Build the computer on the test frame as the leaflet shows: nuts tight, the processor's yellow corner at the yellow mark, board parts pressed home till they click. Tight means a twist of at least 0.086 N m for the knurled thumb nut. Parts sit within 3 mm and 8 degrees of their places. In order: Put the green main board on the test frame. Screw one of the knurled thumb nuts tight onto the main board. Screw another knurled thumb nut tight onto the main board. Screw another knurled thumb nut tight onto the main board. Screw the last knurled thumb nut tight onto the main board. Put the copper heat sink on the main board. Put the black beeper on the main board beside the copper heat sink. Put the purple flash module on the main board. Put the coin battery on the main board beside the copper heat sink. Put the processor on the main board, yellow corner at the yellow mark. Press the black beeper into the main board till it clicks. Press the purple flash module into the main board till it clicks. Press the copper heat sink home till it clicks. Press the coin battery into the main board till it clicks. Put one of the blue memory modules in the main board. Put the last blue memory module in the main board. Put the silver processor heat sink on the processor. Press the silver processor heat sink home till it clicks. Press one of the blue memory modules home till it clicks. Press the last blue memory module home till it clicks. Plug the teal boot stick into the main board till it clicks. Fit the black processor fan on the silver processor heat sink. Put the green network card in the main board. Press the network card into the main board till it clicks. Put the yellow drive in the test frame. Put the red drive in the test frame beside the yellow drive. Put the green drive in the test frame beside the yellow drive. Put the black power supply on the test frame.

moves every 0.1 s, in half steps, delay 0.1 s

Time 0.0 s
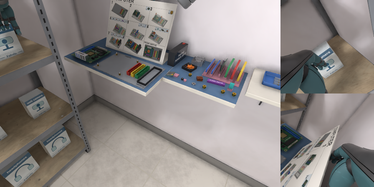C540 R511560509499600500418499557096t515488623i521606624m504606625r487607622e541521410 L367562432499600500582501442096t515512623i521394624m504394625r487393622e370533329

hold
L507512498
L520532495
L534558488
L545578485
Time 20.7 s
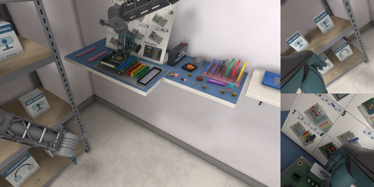C540 R482605473495600497546505589017t513528624i520560625m504560625r487559622e554516437 L417682358500600500581500441096t515512623i521394624m504394625r487393622e393558322

R499496502499512498500
R497494503497520495500
R497496503499516496500
hold
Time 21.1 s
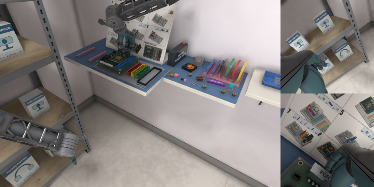C540 R482605473497600497554504584017t513528624i521560625m503560625r487559622e552519438 L417682358500600500581500441096t515512623i521394624m504394625r487393622e393558322

hold
R501498498
Rt507552468
R500502500499498502500
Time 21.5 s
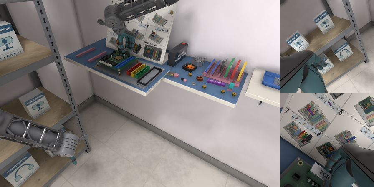C540 R482605473498600497555504584017t513528624i521560625m503560625r487559622e551519438 L417682358500600500581500441096t515512623i521394624m504394625r487393622e393558322

R500508500499496502500
R500510500499496502500
R500510500
R499508502
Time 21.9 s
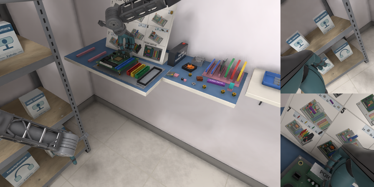C540 R482607473497600497553504585017t513528624i521561625m503560625r487559622e552519438 L417682358500600500581500441096t515512623i521394624m504394625r487393622e393558322

R500506500
R500504500
hold
hold
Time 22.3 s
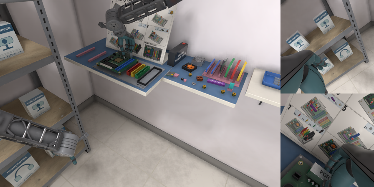C540 R482609473497600497553504585017t513528624i521561625m503560625r487559622e551520438 L417682358500600500581500441096t515512623i521394624m504394625r487393622e393558322

hold
R500502500
R500508500
R500508500
hold
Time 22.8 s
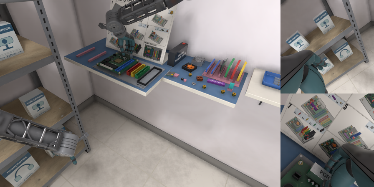C540 R482610473497600497553504585017t513528624i521560625m503560625r487559622e551520437 L417682358500600500581500441096t515512623i521394624m504394625r487393622e393558322

hold
R500502500500500500500t502530489i499484494m502492497r501495498
R500500500t499500500i500499500m500499500r500499500
Rt500498500i500502500m500502500r500502500
Rt500497499i501504500m499504500r500505500
Rt501493499i500511500m500511500r500514500
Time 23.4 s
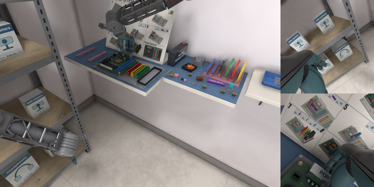C540 R482610473497600497553504585022t513525624i520562625m503561625r487560622e551520437 L417682358500600500581500441096t515512623i521394624m504394625r487393622e393558322

Rt501489500i500516500m500515500r501513499
Rt501493500i500510500m501511500r501512499
Rt501498501r500505500
hold
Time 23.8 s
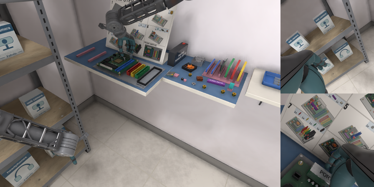C540 R482610473497600497553504585045t514516624i520576625m503575625r488575621e551520437 L417682358500600500581500441096t515512623i521394624m504394625r487393622e393558322

Rt501502500
hold
hold
R500494500
R500482500r501500500
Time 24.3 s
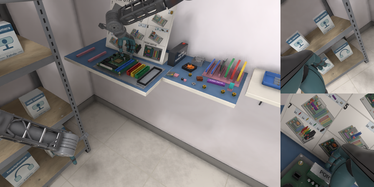C540 R482609473497600497553504585043t515518624i521576625m504576625r487576622e551520437 L417682358500600500581500441096t515512623i521394624m504394625r487393622e393558322

R500466500
R499450498
R494438492500494500500e514470508
R488432484500486500500e516466508
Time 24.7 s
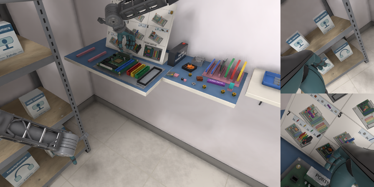C540 R482600472497600497551504586043t515518624i521576625m504576625r488576622e554516438 L417682358500600500581500441096t515512623i521394624m504394625r487393622e393558322

R480430474500476500500
R475434462500468500500
R475444460500468500500
R478456467500472500500
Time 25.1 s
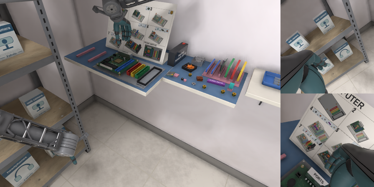C540 R477586465497600497533504594043t515518624i521576625m504576625r488576622e557510438 L417682358500600500581500441096t515512623i521394624m504394625r487393622e393558322

R483470479500482500500
hold
R499498498498498499500
hold
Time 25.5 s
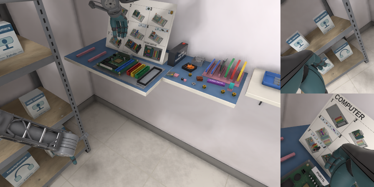C540 R475582462498600497525504597043t515518624i521576625m504576625r488576622e558509438 L417682358500600500581500441096t515512623i521394624m504394625r487393622e393558322

R500500500500500500500
B500500497
R500500500 B500500488
B500500474
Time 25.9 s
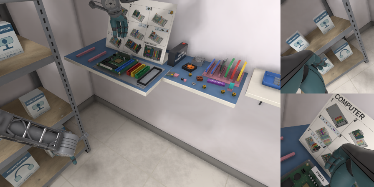C540 R476582462498600497527504596043t515518624i521576625m504576625r488576622e559509437 L417682358500600500580500440096t515512623i521394624m504394625r487393622e393558323

B500500460
B500500447
B500500437
B500500429
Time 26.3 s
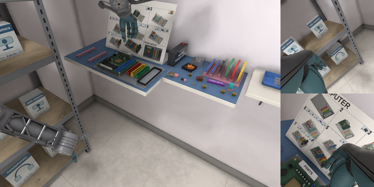C540 R492582458497600497540504592043t515518624i521576625m504576625r488576622e570509421 L419682363500600500571500430096t515512623i521394624m504394625r487393622e389558332

B500500424
B500499422
B501499423
B501500426
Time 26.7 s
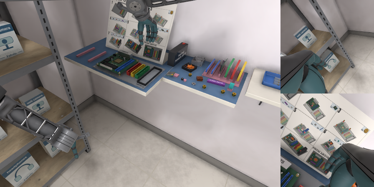C540 R515582446497600498559504580043t515518624i521576625m504576625r488576622e583509393 L423682370500600500554500416096t515512623i521394624m504394625r487393622e387558346

B500500432
B500500440
B500500451
B500500463
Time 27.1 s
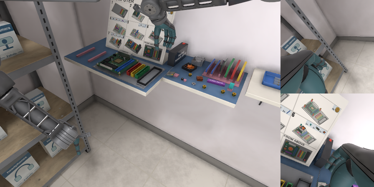C540 R530582433496600498573504569043t515518624i521576625m504576625r488576622e588509369 L426682375500600500538500407096t515512623i521394624m504394625r487393622e387558358

B500500477
hold
hold
B500500500
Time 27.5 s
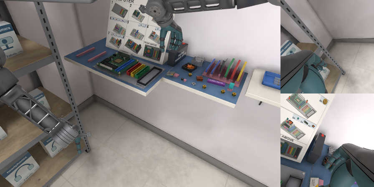C540 R534582430496600498575504565043t515518624i521576625m504576625r488576622e589509363 L427682376500600500534500406096t515512623i521394624m504394625r487393622e387558360

Rt500499501i501502501
Rt500492502i501510502m501505501r500494498
Rt500481501i502517501m501516501r500476485
Rt500474499i502524499m502525501r501467465
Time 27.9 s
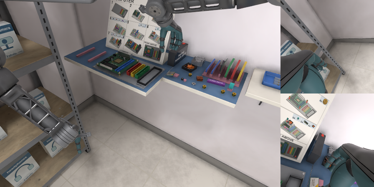C540 R534582430496600498576504565058t515510626i522585627m504582626r488567618e589509363 L427682376500600500534500406096t515512623i521394624m504394625r487393622e387558360

Rt500477497i502518498m502525499r502472452
Ri501513497r502488461
hold
Rr501501492
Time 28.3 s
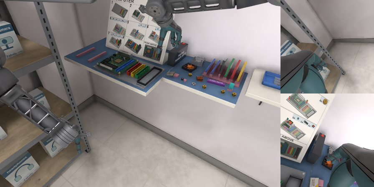C540 R534582430496600498576504565096t515488623i523603625m506606626r490540569e589509363 L427682376500600500534500406096t515512623i521394624m504394625r487393622e387558360

Rt500501500i501500500m500499500
R506506500500498500500t500512501i500489500m500488500r500500499
R517514498500496500500t500514501
R538530498501492498500t500515501i500491499m500489500
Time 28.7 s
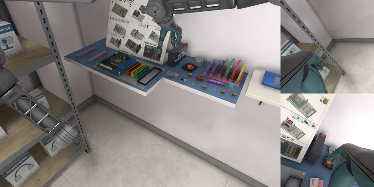C540 R535584430496600498575504566083t515497624i523593626m506597626r490540566e589508362 L427682376500600500534500406096t515512623i521394624m504394625r487393622e387558360

R558550499501488498500t500513500i500491499m500489499
R581568499501482496500t500514500i500488500m500488500
R594578498503478497500t500513500i500488500m500488500
R594578496502478499500t500512500i500488500m500488500
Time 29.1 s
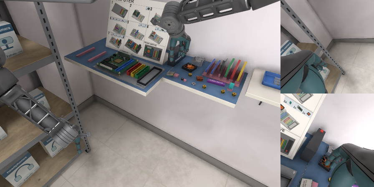C540 R550597429499600499566502575054t515514624i523581625m506583625r490540566e592503356 L427682376500600500534500406096t515512623i521394624m504394625r487393622e387558360

R586572496502482499500t500510500i500488500m500488500
R567554497502486499500t500509500i500488500m500488500
R544536499502490499500t500508500i500495500m500490500
R523518500t500502500i500496500m500495500
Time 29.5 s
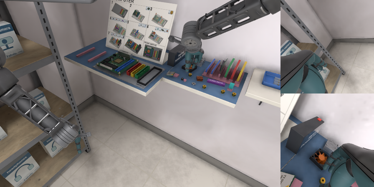C540 R565609429500600500558500582028t515525624i523568625m506569625r490540566e592501353 L427682376500600500534500406096t515512623i521394624m504394625r487393622e387558360

R508508500t500503500m500497500
Rt501512497i499492499m500494498r500500499
Rt500501500i500499500m500499500r499500500
Rt500499500r499500500
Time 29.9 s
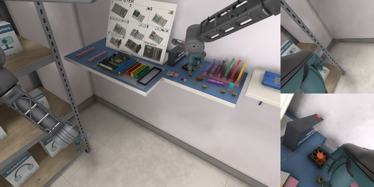C540 R566610429500600500558500582015t515533623i523563625m506563624r490540566e592501353 L427682376500600500534500406096t515512623i521394624m504394625r487393622e387558360

R500510500r500500501
R499526502r501500500
R498536499
R498538499
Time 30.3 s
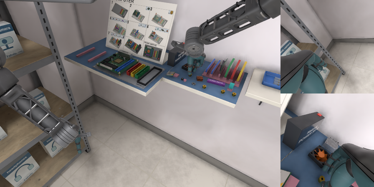C540 R566614429500600500558500582023t515528624i523565625m506566625r490540566e591504354 L427682376500600500534500406096t515512623i521394624m504394625r487393622e387558360

R500528500
hold
hold
R499510498
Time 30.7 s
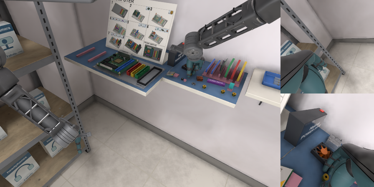C540 R566616429499600500558500582023t514527624i523565625m506565625r490540566e590506354 L427682376500600500534500406096t515512623i521394624m504394625r487393622e387558360

Ri501502500
R499504498t501502500
R497498497t502502501
R497496497
R498496499
Rt499500500i500499500
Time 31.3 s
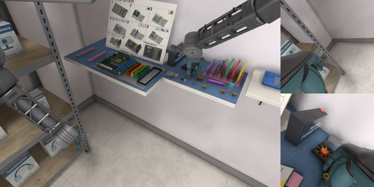C540 R565616429500600500558500582023t516528625i524567625m506566625r490540566e591506354 L427682376500600500534500406096t515512623i521394624m504394625r487393622e387558360

Rt499502499m500499500
R500498500t499507499i500496500m500495500
Rt500506500i500496500
Rt500504500i500495500m500495500
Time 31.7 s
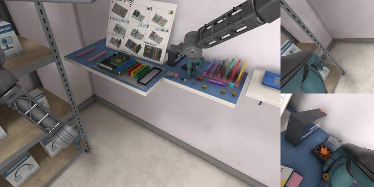C540 R566616429500600500558500582015t515533624i524563625m506562625r490540566e591505354 L427682376500600500534500406096t515512623i521394624m504394625r487393622e387558360

Rt500503500i500495500m500495500
Rt500503500i500495500m500495500
Rt500501500i499499500m500499500
Rt500505498i499499499m500498498r500500499
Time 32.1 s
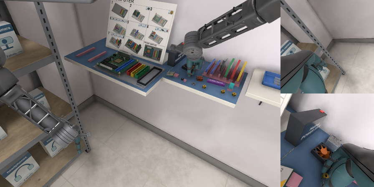C540 R566616429500600500558500582009t515534625i524559625m506558626r490540566e591505354 L427682376500600500534500406096t515512623i521394624m504394625r487393622e387558360

Rt501510496i499498498m500497497r500500497
Rt501512495i499496498m500495497
Rt501510497i499495499r500500497
Ri499495499r500500497
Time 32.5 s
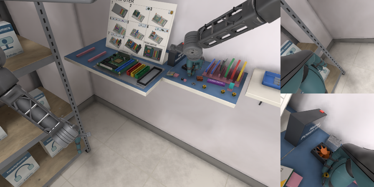C540 R566616429500600500558500582007t516537623i524560625m506559625r490540563e591505354 L427682376500600500534500406096t515512623i521394624m504394625r487393622e387558360

Rt500508498
R500494500t500509497r500500497
R500482500
R500472500r500501497
